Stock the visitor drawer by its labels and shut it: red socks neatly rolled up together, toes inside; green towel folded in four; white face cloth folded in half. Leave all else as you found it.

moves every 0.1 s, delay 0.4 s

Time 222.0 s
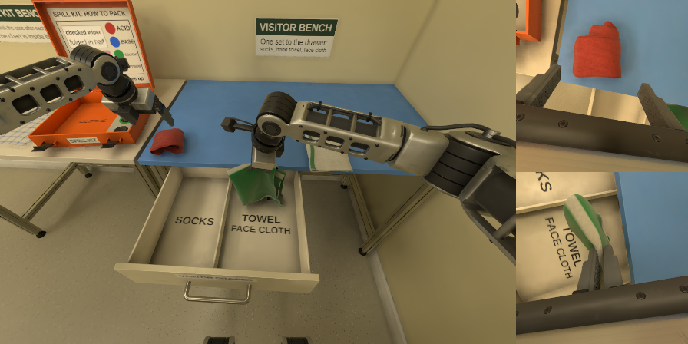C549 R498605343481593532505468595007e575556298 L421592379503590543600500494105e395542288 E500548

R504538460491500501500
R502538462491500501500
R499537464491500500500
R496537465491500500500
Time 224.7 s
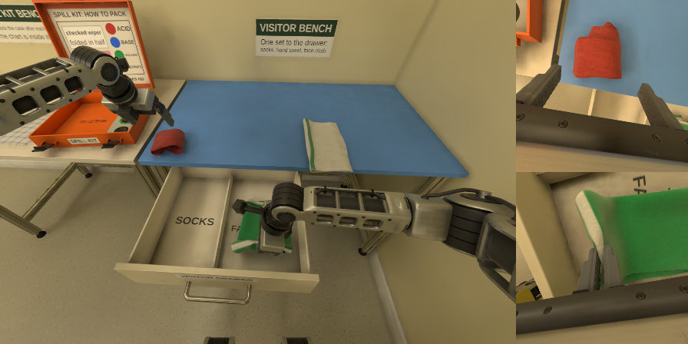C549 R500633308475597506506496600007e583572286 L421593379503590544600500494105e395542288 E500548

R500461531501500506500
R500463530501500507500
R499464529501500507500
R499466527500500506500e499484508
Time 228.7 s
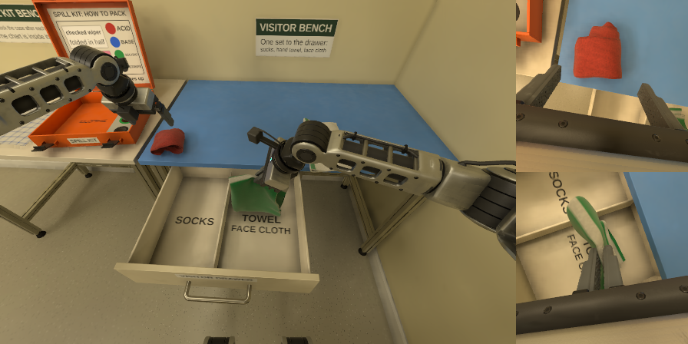C549 R500612332457585530521477595007e589566287 L421592379503590544600500494105e395542288 E500548

R500537463492497494500
R499537464492496493500
R499537466492496492500
R498534468492496492500
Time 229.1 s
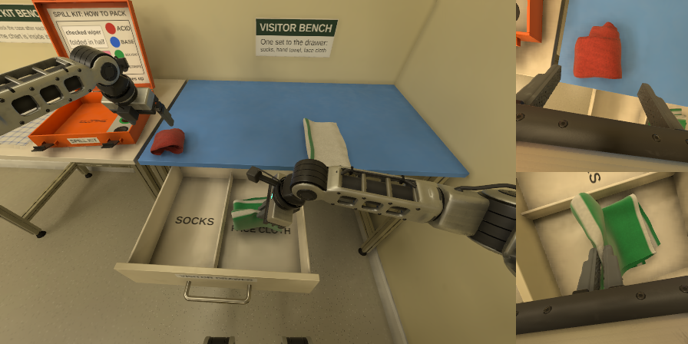C549 R501625317462590520516485598007e590570283 L421592379503590544600500494105e395542288 E500548

R498530474493496493500
R498525483495497495500
R499518496497498497500
R501511508
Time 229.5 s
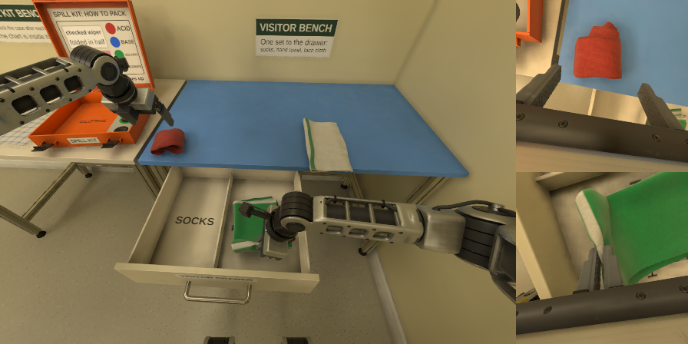C549 R500643301472596506509496599007e585578280 L421592379503590544600500494105e395542288 E500548

R501505508e497497505
R500502504
R500500501
hold
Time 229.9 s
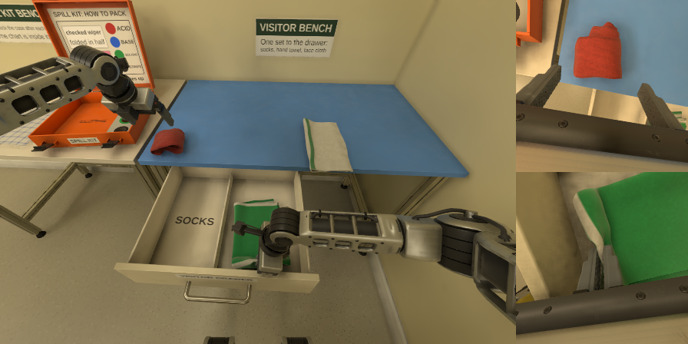C549 R500651298477597501506500600007e581581280 L421592379503590544600500494105e395542288 E500548

hold
hold
R500500500500500499519
R500500501
R500500502
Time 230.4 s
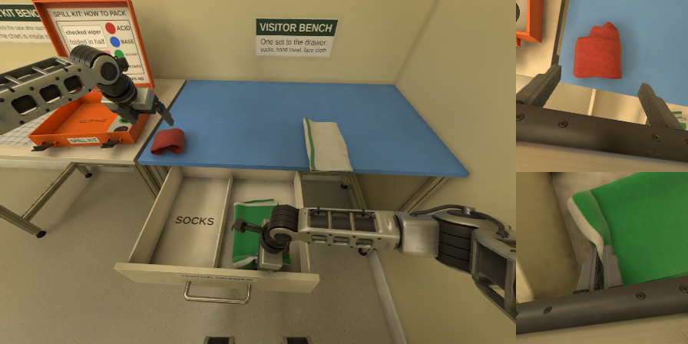C549 R500651299477597501506500600007e580580281 L421592379503590544600500494105e395542288 E500548

R500496503
R501478506501500500500
R504460509503500499500
R509451511507500497500
R513451511511500496500
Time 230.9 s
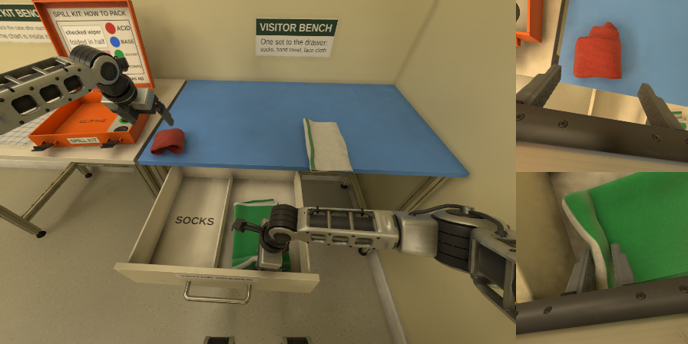C549 R500651299478598501506500600026e580580282 L421592379503590544600500494105e395542288 E500548

R516453512513501495500
R518457514513501495503
R522465517514501495500
R527474520515501495503
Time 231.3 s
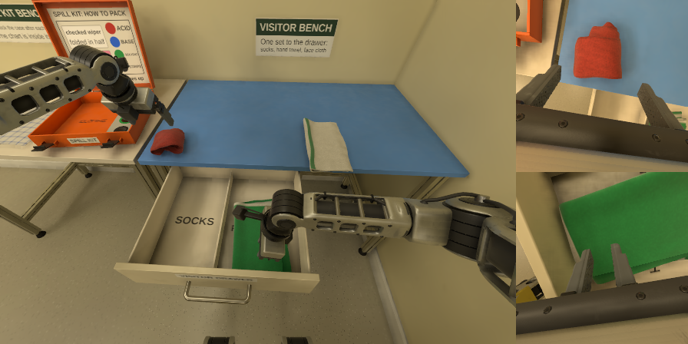C549 R503635303480598509506493600026e585572285 L421592379503590544600500494105e395542288 E500548

R532484524515502496500
R536492527516502496503
R540498529517502496500e527489484
R541500530517502496504e527490481
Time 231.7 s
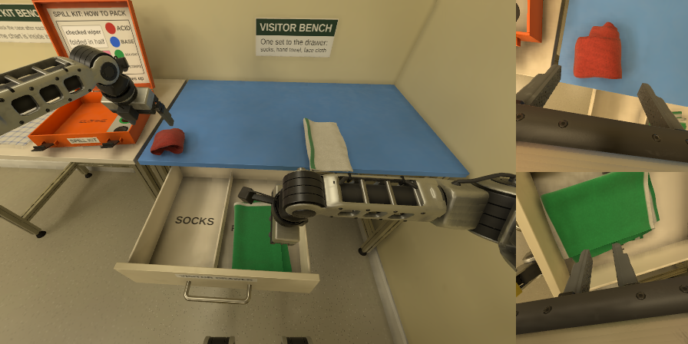C549 R510619309487596526507475597029e589566287 L421592379503590544600500494105e395542288 E500548

R542501531517502496500e525492479
R542502530517502496504e523494478
R542501530518502496500e521495478
R542501530518502496503
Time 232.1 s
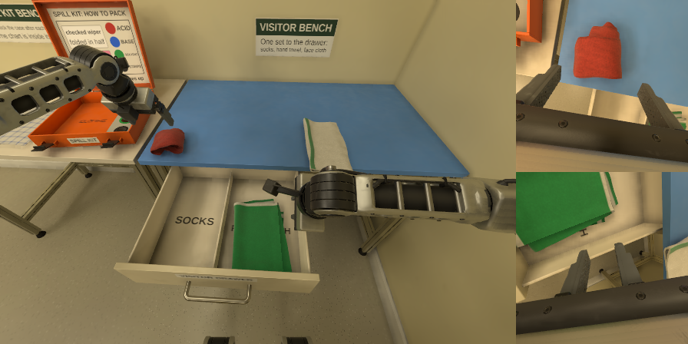C549 R525614320493588548507453588035e600561282 L421592379503590544600500494105e395542288 E500548

R542500530518502496500
R539500527516502497500
R524499517510501498500
R509500506
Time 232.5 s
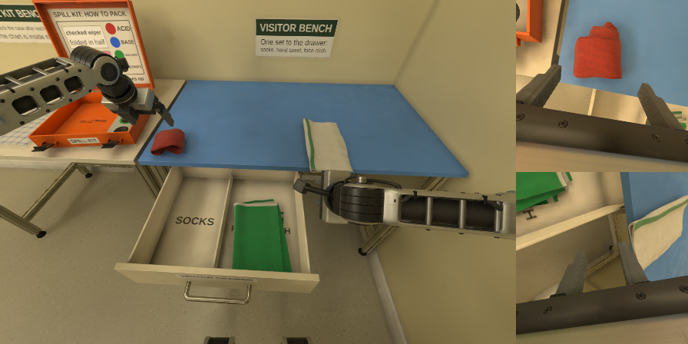C549 R543615333500573568506432573043e610559273 L421593379503590544600500494105e395542288 E500548

hold
hold
R487499493493501500492 L499518513503493500503
R474498486486501501483 L499536526505487500505
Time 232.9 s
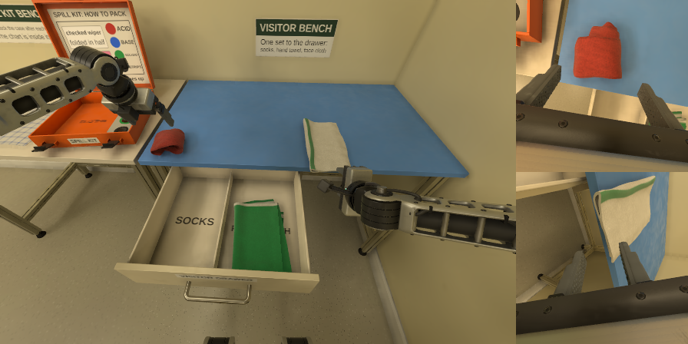C549 R558615343505557582504418557046e614558266 L421593379503590544600500494105e395542288 E500548

R467499484483500501500 L499545530504486500500
R469502485482500500491e482499525 L499541526504489501500
R469505489482500499500e477500528 L499536518503493501500
R469510493483501499491e473503528 L498533513
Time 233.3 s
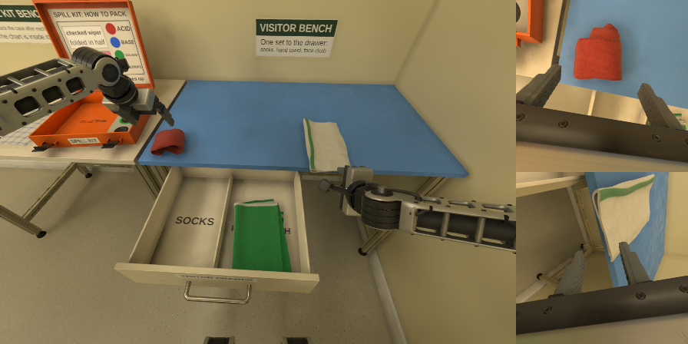C549 R556615342505559581504419559037e614558267 L421595382501589545600500498107e396543289 E500548

R469516497483502498500 L498531511501499500500
R469521501483502497496 L499529509501499500464
R469524504483502497500 L500517505
R472526504484502497495 L500505501500500500490
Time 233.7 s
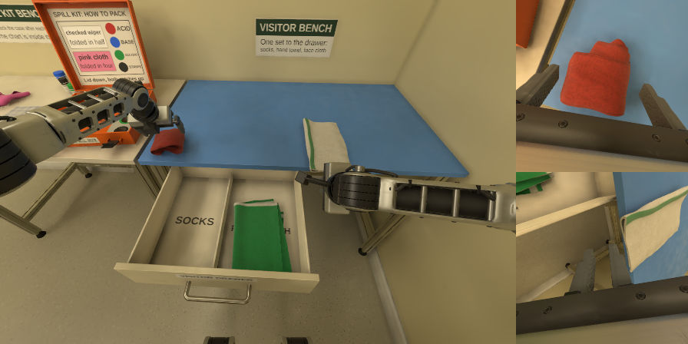C549 R541616336505579560504439579011e603559280 L420614393493587549599500514110e412552296 E500548

R479532503487502497500 L500498500500500500490
R486539503490502498500 L500498500500500500490
R493545504492501498500 L500499500500500501490
R497545504494500498500 L500499500500500501490
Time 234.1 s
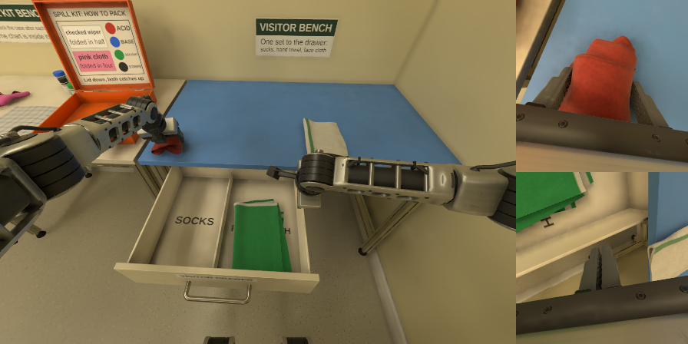C549 R528625337510592539505461592000e587563290 L420623395493586550599499515074e421556299 E500548

R499529502 L500498500500500500490
R500510501 L500498500500500500490
L500499500500500500490
L500500500500500500490
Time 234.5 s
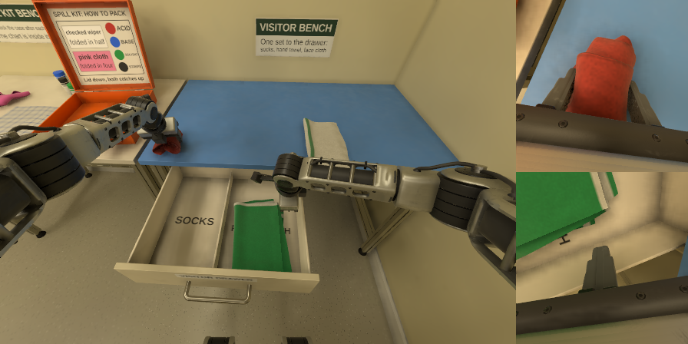C549 R523640338514596525506473596000e577568292 L420623395493586550599500515066e421556299 E500548

L500500500500500500490
L500500500500500500490
L500501500500500500490
L500501500500500500490
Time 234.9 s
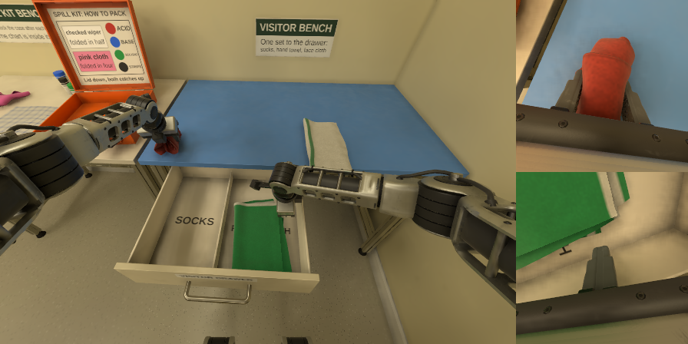C549 R523647339515596523506476597000e573571291 L420622396492586550599500515047e420555299 E500548

L500501500499500500490
L500501499499500500490
L500501500500500500490
L499502499500500500490
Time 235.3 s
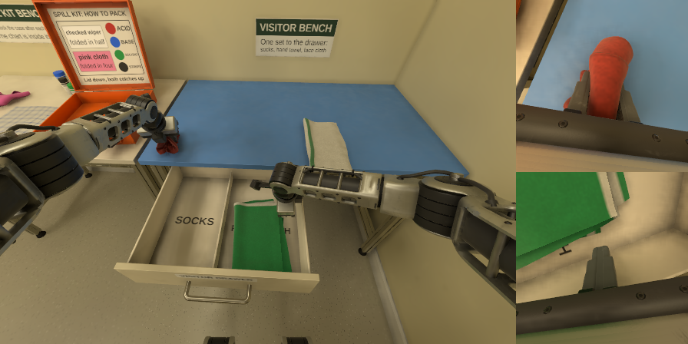C549 R523647339515596523506476597000e574571291 L420622396492586550599500515028e420555299 E500548

L500502499500500500491
L500502500500500500491
L500502500
hold
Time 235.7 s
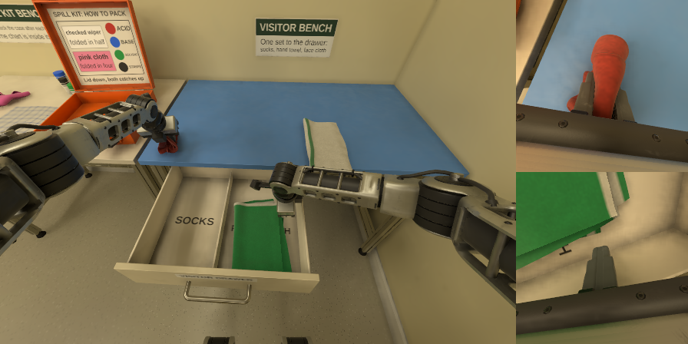C549 R523647339515596523506476597000e574571291 L420621396492586550599500515018e420555299 E500548

hold
hold
hold
hold
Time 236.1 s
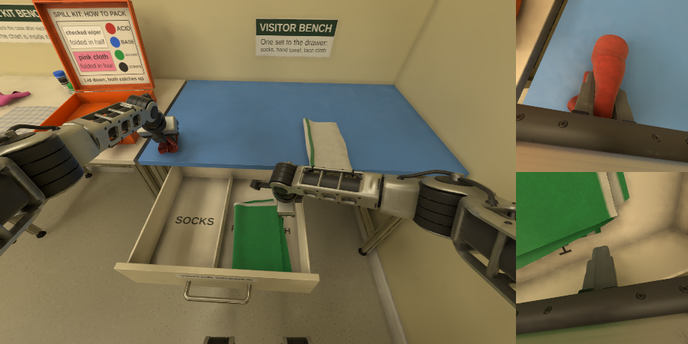C549 R523647339515596523506476597000e573571291 L420622396492586550599500515017e420555299 E500548

hold
R500509502 L503485495499502499500
R500518503 L505468489499505499500
R500522503 L508463482500506499500e458481486
R499520503 L515469475499506497500
R498517503 L522480466498505495500
R494511502500500500500 L527492459497505493500
R494506501 L531500454497505492500
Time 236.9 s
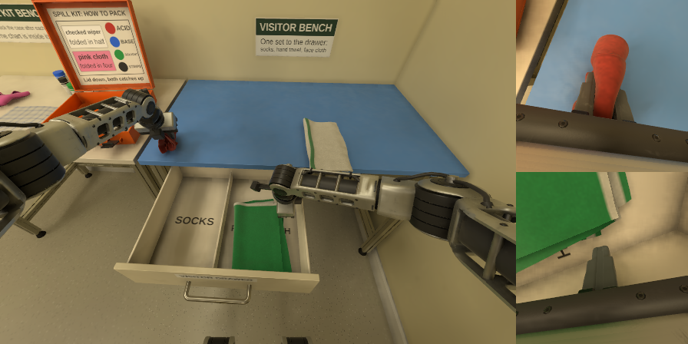C549 R523652339515596523506476597000e571573290 L421613393494586550599500511017e408551295 E500548

R496505500 L532502454497505491500
R499504500 L533502453497506491500e480500481
L533503453496506491500
L532505454496505491500
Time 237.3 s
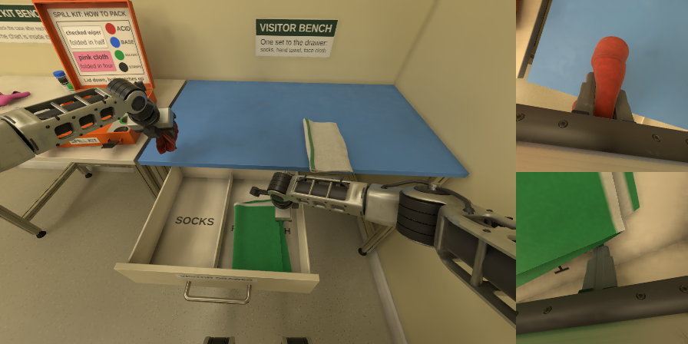C549 R522658341515596523506476597000e567575290 L429607380502588548600495505017e398549288 E500548

L530509457496505490500
L527517462497504489500
L524527468496504488500
L520536474496503487500
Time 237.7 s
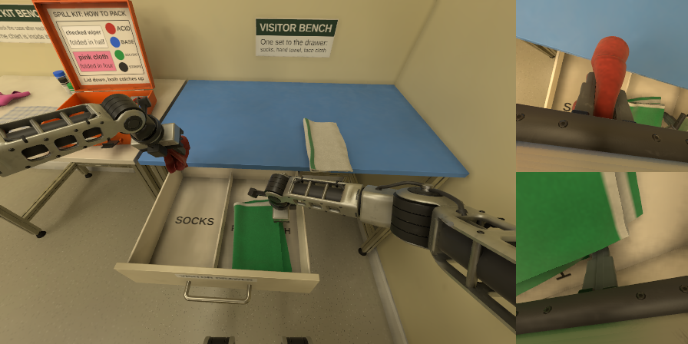C549 R521659341515596523506476597000e566576290 L442608360515589544599484499017e389549280 E500548

L517543478496503486500e500516491
L515546481496502485500
L513546484496502486500
L510544487496502488500
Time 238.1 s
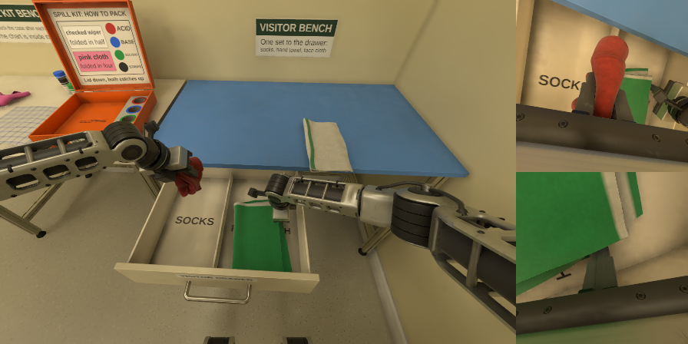C549 R521659341515596523506476597000e566576290 L453615344530588538595469495017e385553274 E500548

L506541492498501491500
L501536496499501494500
L496532497499501496500
L491525499499501497500
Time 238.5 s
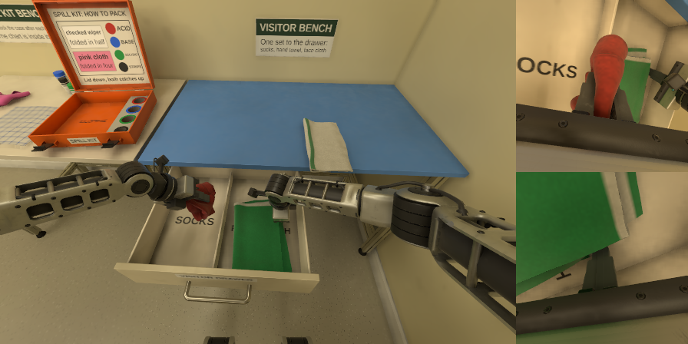C549 R521659341515596523506476597000e566576290 L460634335548582531587451495016e387561271 E500548

L487518500
L487510500500500499500
hold
hold
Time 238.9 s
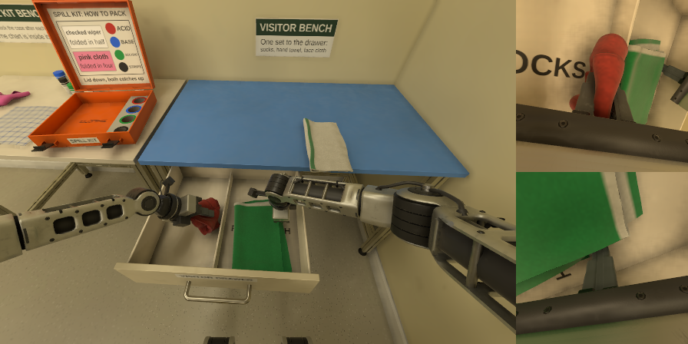C549 R521659341515596523506476597000e566576290 L460650333556578528582443495016e391570270 E500548

L500500501
hold
hold
hold
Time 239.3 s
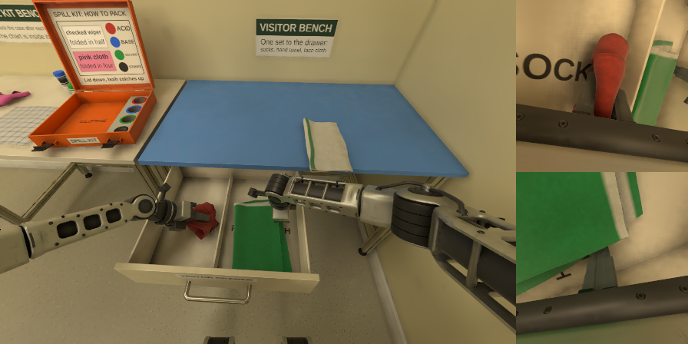C549 R521659341515596523506476597000e566576290 L456655333558577528581441495016e392573268 E500548

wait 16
L503498499500500499510
L506496499500500499522
L507495500
L507494500500500500520
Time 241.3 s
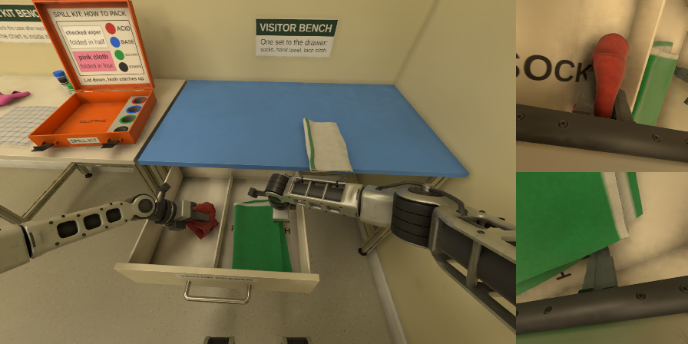C549 R521659341515596523506476597000e566576290 L456655333557577528581441495016e392573268 E500548

L507494500
L505494499
L497490496
L488483494
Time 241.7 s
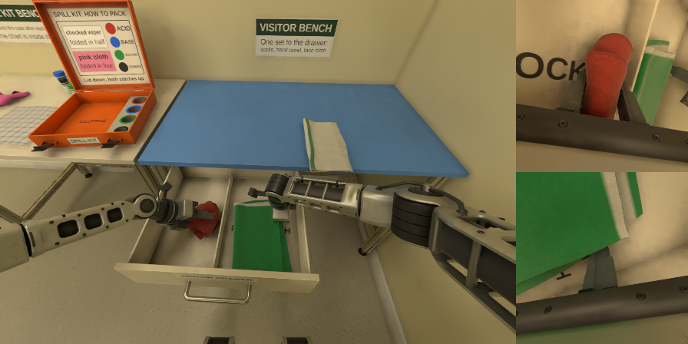C549 R521659341515596523506476597000e566576290 L459653333558577528581441495058e392572268 E500548

L484477493500500502500e483479494
L486474492499501505500
L490468489497502511500
L492464486496503515489
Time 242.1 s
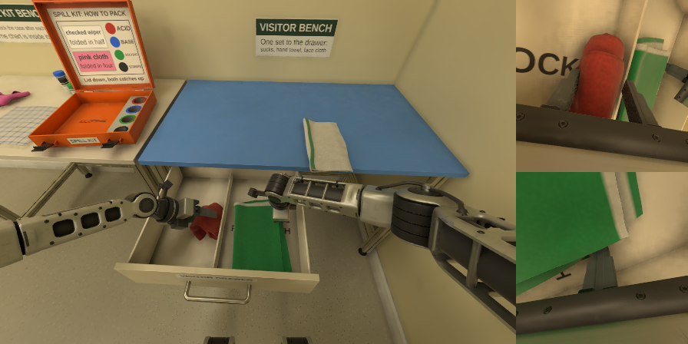C549 R521659341515596523506476597000e566576290 L457649332558577528581441495058e389569267 E500548

L491466482496503517500
L489473477494502518481
L487480472493502518500
L485486467492502518481
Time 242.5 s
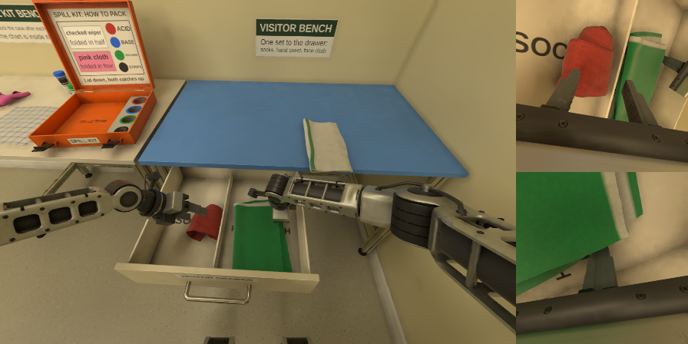C549 R521660341515596523506476597000e566576290 L453636327547585524588453495048e382558266 E500548

L484491464491502517500
L484494464490502516491
L487506466491502513500
L489519470493502511500
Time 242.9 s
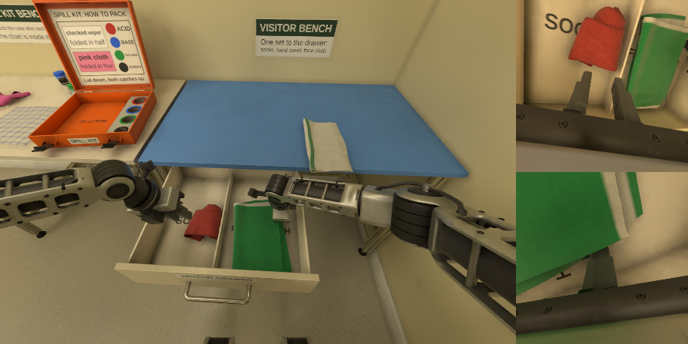C549 R521660341515596523506476597000e566576290 L448627317527595516596474495014e380553266 E500548

L492533474495501507500
L495538479496500504500
L497529482498500502500e503509500
L499515486
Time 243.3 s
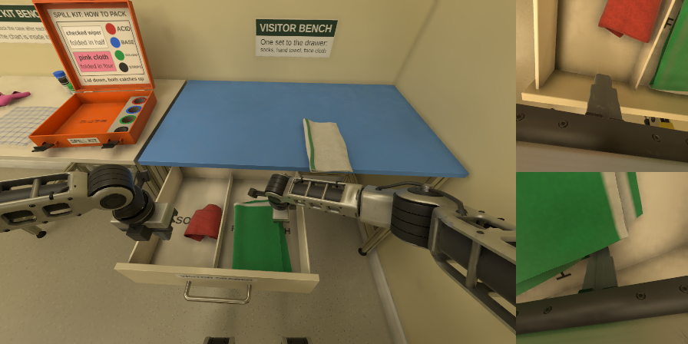C549 R521660341515596523506476597000e566576290 L441628302504600504600496494000e379552265 E500548

L500504492
L500501497
hold
hold
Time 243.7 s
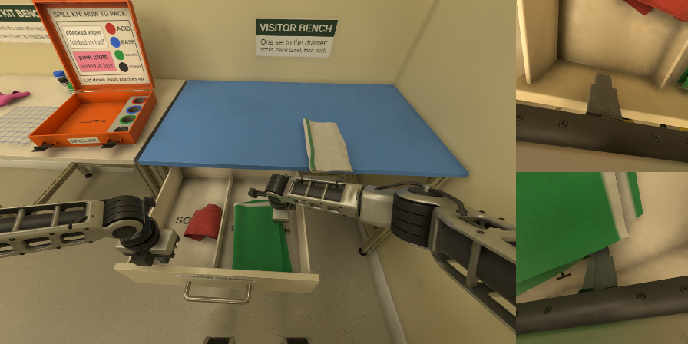C549 R521660341515596523506476597000e566576290 L440639294500600500600500494000e380555265 E500548

R500501503
R500501506
R499501509
R498501512
R498501513
